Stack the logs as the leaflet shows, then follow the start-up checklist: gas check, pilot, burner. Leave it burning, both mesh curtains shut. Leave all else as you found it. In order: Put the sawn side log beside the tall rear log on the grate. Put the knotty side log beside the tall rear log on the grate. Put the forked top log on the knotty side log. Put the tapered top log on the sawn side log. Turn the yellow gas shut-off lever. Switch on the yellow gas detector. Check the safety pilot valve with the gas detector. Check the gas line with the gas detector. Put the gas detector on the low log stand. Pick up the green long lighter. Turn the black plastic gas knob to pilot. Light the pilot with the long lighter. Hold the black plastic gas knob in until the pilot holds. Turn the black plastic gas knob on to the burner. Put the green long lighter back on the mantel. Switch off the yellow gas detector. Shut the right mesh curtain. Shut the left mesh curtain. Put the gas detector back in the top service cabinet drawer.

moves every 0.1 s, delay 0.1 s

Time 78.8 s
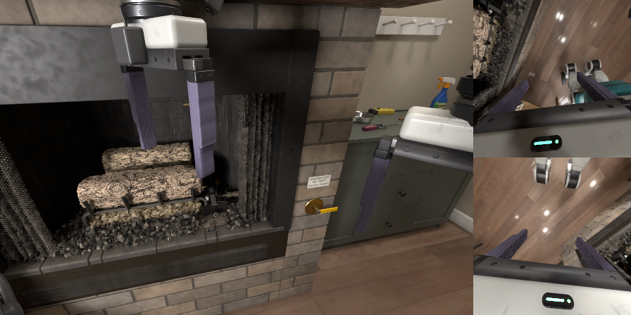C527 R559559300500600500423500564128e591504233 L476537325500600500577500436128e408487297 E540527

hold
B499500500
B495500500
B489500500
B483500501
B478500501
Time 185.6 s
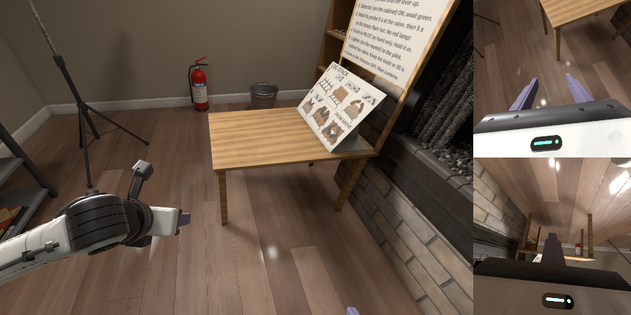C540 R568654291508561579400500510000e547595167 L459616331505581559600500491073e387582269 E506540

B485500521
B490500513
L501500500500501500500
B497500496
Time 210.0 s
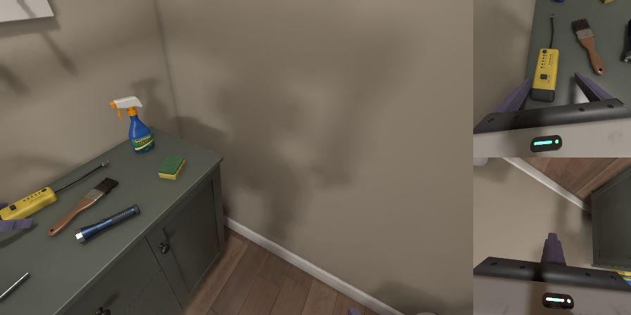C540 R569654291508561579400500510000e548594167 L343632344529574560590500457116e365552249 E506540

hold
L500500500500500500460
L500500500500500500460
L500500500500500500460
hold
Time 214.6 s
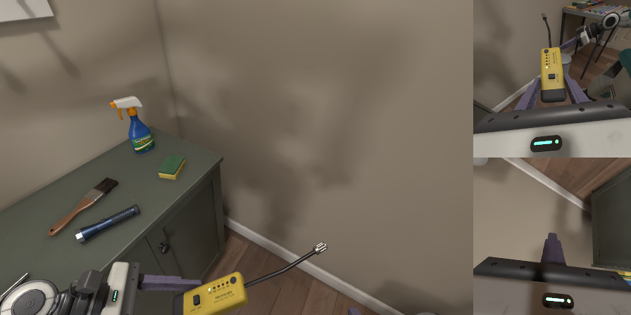C540 R569654291508561579400500510000e548594167 L483628287586547518526487404060e366561243 E506540

L513519493510488493500
L509517495509488494500
L506514496508489496500
L504511496506491497500
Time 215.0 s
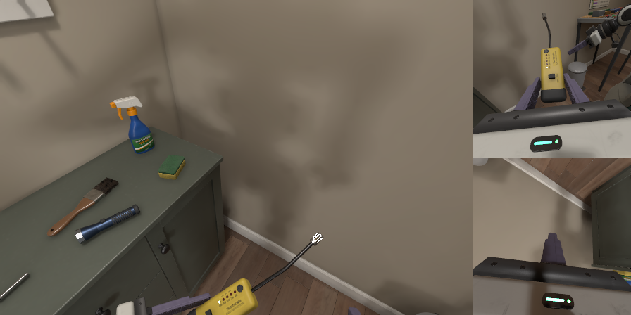C540 R569654291508561579400500510000e548594167 L488636284585534540543497410060e374580221 E506540

L502506498503495498500
L500503499
L500500500500500500500
hold
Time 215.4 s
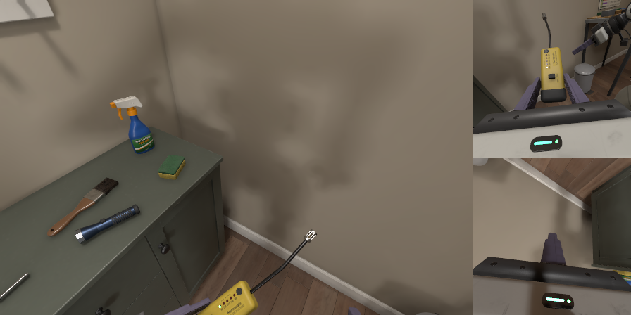C540 R569654291508561579400500510000e548594167 L489639284583531547549500413060e384586205 E506540

hold
hold
B498500503
B494500512
B487500527
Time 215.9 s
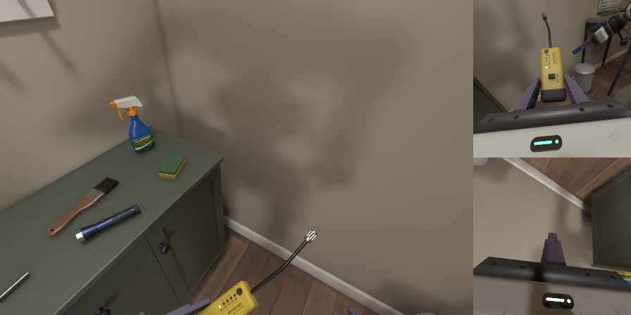C540 R569654291508561579400500510000e547594166 L489639284583531547549500413060e384586205 E506540

L500499499 B480499542
R499499500 B475499555
L500499499 B471498564
B468498568
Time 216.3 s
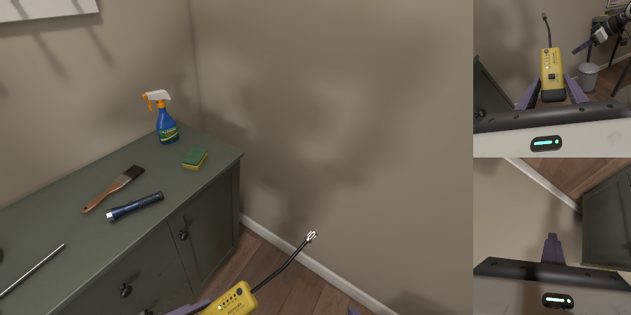C540 R569654291508561579400500510000e547594167 L489639284583531546549500413060e384586205 E506540

B468498568
L500499500 B470498565
B474498557
B479499546
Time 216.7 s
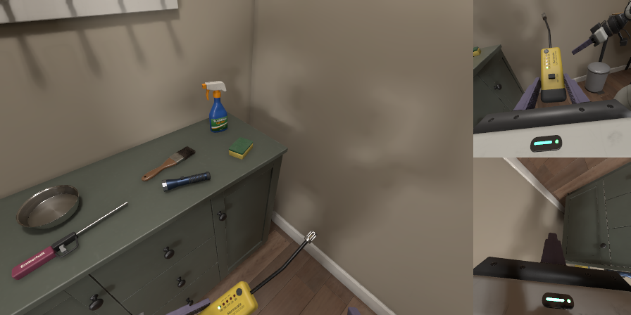C540 R569654291508561579400500510000e547595167 L489639284583531547549500413060e384586205 E506540

B486500532
B493500516
R501501500 L502500501 B495500502
B490500490
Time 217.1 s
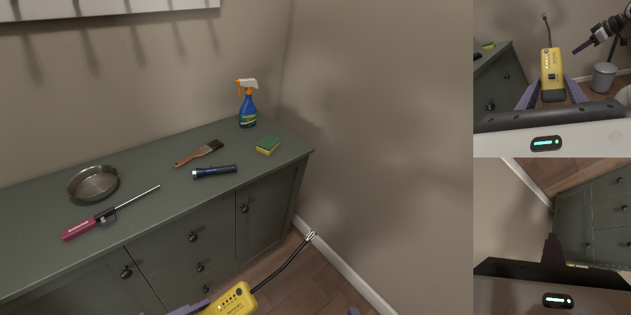C540 R569654291508561579401500510000e547595167 L489639284583531547549500413060e384586205 E506540

B480500481
B469501474
R500499498 B459501467
B451502459
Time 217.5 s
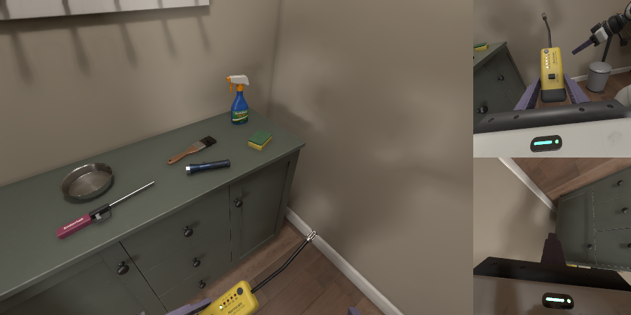C541 R569654291508561578400500510000e547594166 L489639284583531546549500413060e384586205 E506540

B444502453
B439503449
B436503447
R500500500 B434503445
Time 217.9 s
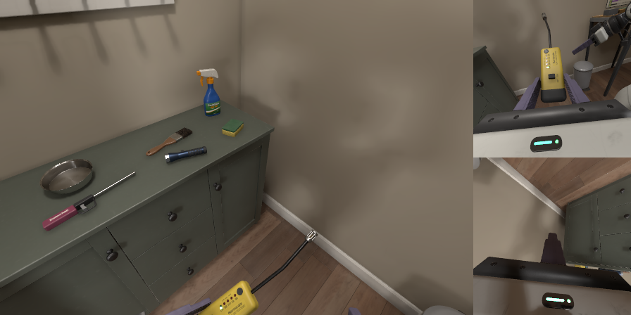C540 R569654291508561579400500510000e548594166 L489639284583531546549500413060e384586205 E506540

L500499500 B434503444
B435504445
R500500500 B439504448
B444503452
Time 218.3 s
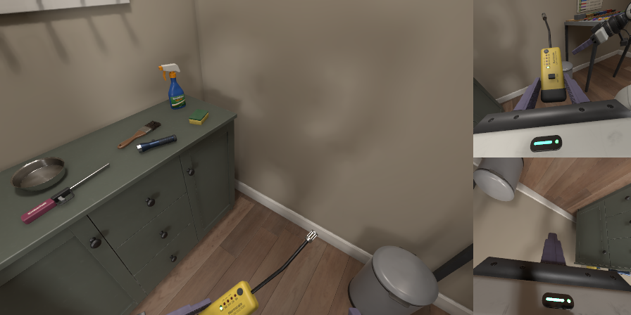C540 R569654291508561579400500510000e548594167 L489639284583531547549500413060e384586205 E506540

B450502458
B457501464
B466501471
B475500479
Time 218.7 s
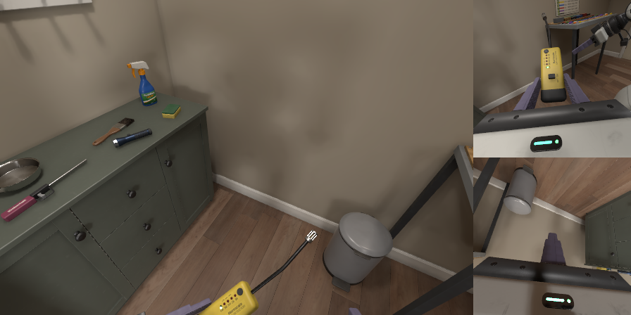C540 R569654291508561579400500510000e548594167 L489639284583531547549500413060e384586206 E506540

B485500488
R499500501 B493500496
L499500501 B490500505
R500500501 B476500514
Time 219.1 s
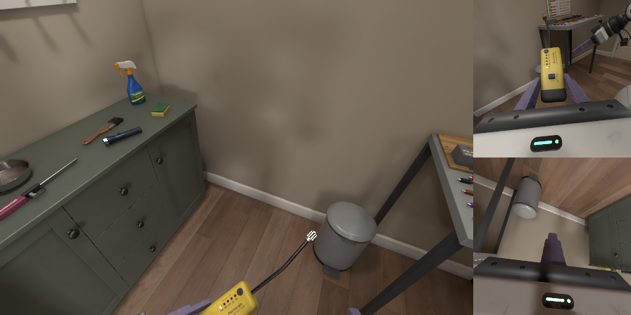C540 R569654291508561579400500510000e548594166 L489639284583531547549500413060e384586204 E506540

B461499522
R500499498 B450499527
B444499529
B444499529
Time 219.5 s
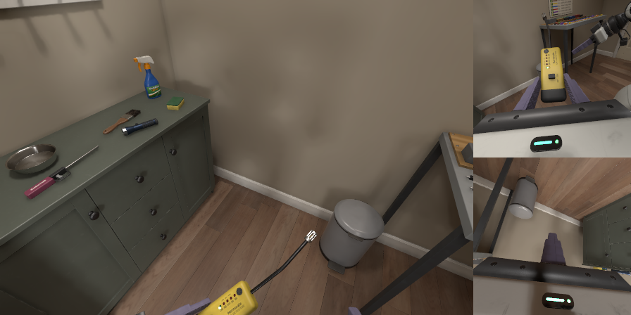C540 R569654291508561579400500510000e548594164 L489639284583531546549500413060e383586200 E506540

B450498527
B460499522
B474499514
B489500505
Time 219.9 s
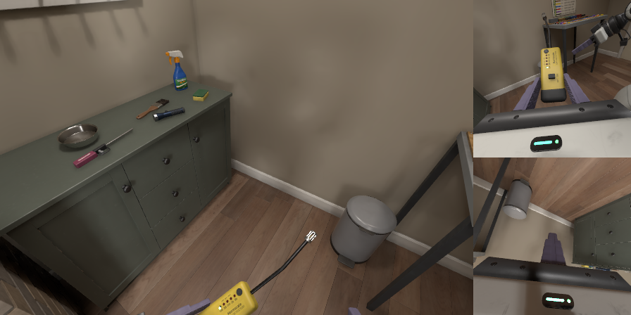C540 R569654291508561579400500510000e547595167 L489639284583531547549500413060e384586205 E506540

L501500501 B495500495
B490500483
B480500470
R501499497 B471501458
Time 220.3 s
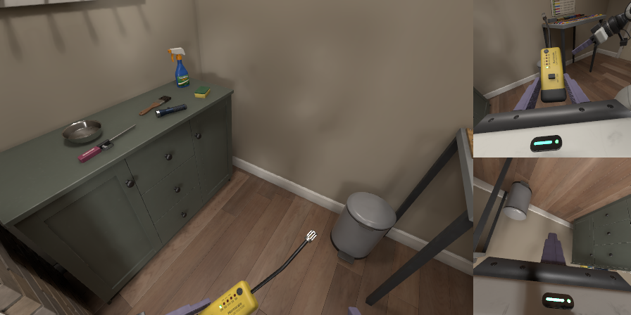C541 R569654291508562578400500510000e547594164 L489639283583531546549500413060e384586205 E506540

B463502448
L500499500 B457503440
B453503433
L501499500 B450503428
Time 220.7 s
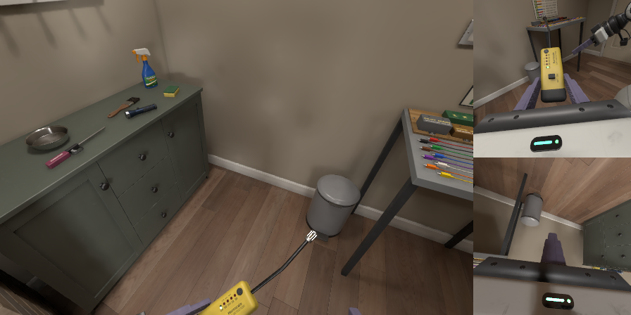C540 R569654291508561579400500510000e546594162 L489639284583531546549500413060e383586206 E506540

B448503426
B448504426
B450504428
R500500500 B454503432
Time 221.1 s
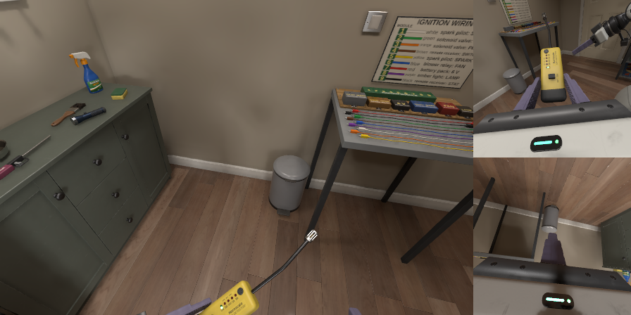C540 R569654291508561579400500510000e548594167 L489639284583531547549500413060e384586206 E506540

B459502439
B464502448
B471501458
R499500501 L499499500 B479501470
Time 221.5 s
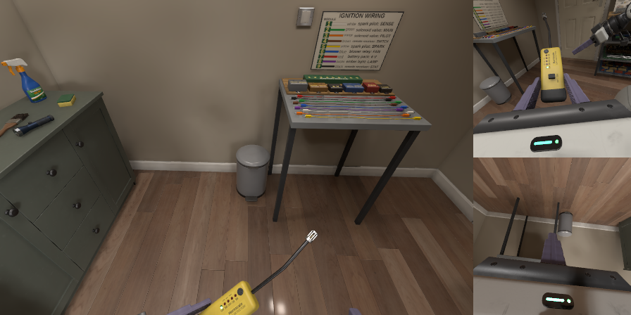C540 R569654291508561579400500510000e548594167 L489639284583531547549500413060e384586206 E506540

B488500482
B495500495
R499500501 L499500501 B495500506
B490500516
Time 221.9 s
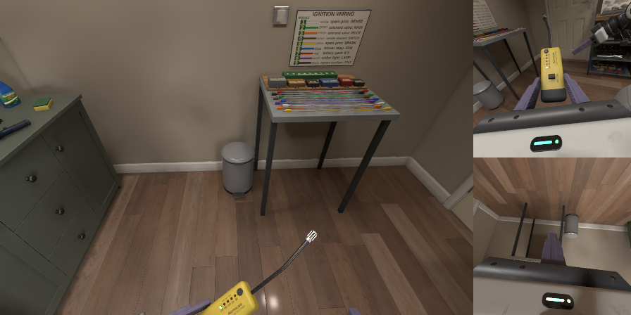C540 R569654291508561579400500510000e548594167 L489639284583531547549500413060e384586205 E506540

L500499499 B482499526
B474499535
R500500500 L500499499 B467499544
B461499552
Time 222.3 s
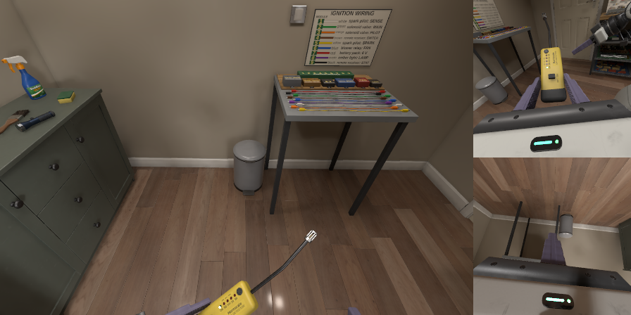C541 R569654291508561579400500510000e547594166 L489639284583531546549500413060e384586205 E506540

B456498559
B452497565
B449496570
R500500500 L500499500 B446496574
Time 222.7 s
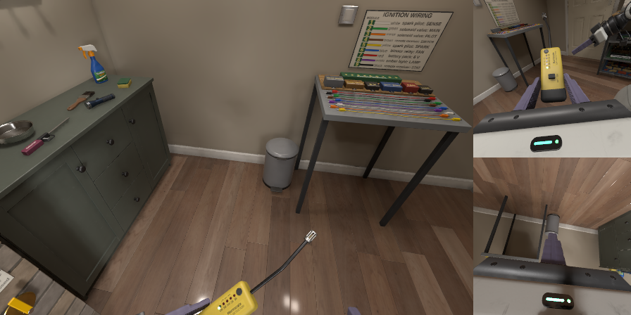C540 R569654291508561579400500510000e547594167 L489639284583531546549500413060e384586205 E506540

B444496577
B442496579
B442496579
B443496578
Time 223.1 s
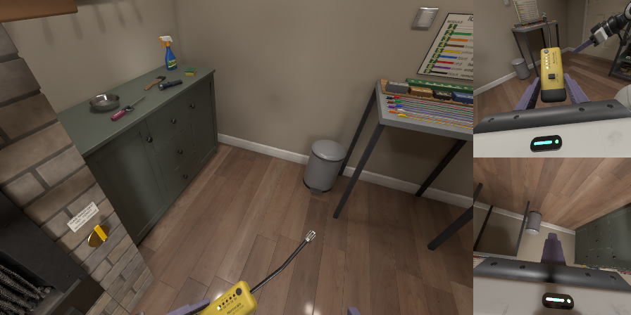C540 R569654291508561579400501510000e547595167 L489639284583531546549500413060e384586205 E506540

R500500500 B445496576
B447496573
B450496569
B454497563
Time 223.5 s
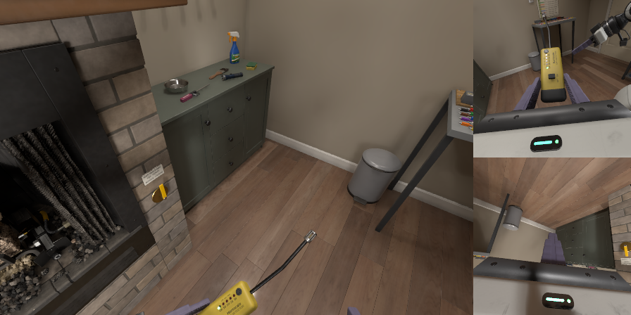C540 R569654291508561579401500510000e547595167 L489639284583531547549500413060e384586205 E506540

B459498556
B465499549
B471499541
R501500500 B477499532
